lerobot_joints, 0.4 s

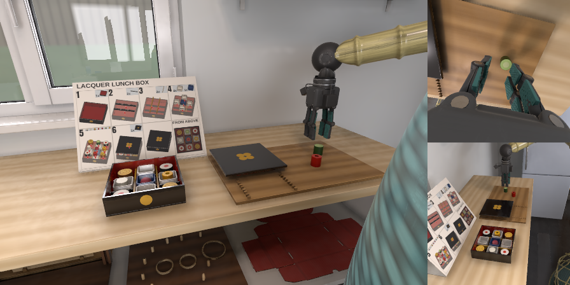R joints 121 42 60 104 -69 -78 51, 734 -185 94, -1 0 -100, 5 -100 0, 40. Torso joints 526. Base. Camera 29 233 356, 93 -10 -36, -11 -99 -3
{"j1.pos": 120.8, "j2.pos": 41.9, "j3.pos": 60.3, "j4.pos": 104.0, "j5.pos": -69.2, "j6.pos": -77.6, "j7.pos": 50.8, "grip.pos": 36, "t1.pos": 525.7, "forward.pos": 0.0, "left.pos": 0.0, "turn_left.pos": 0.0}

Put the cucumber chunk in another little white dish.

{"j1.pos": 119.8, "j2.pos": 43.3, "j3.pos": 60.0, "j4.pos": 103.8, "j5.pos": -70.9, "j6.pos": -77.3, "j7.pos": 44.7, "grip.pos": 36, "t1.pos": 526.6, "forward.pos": 0.0, "left.pos": 0.1, "turn_left.pos": 0.0}
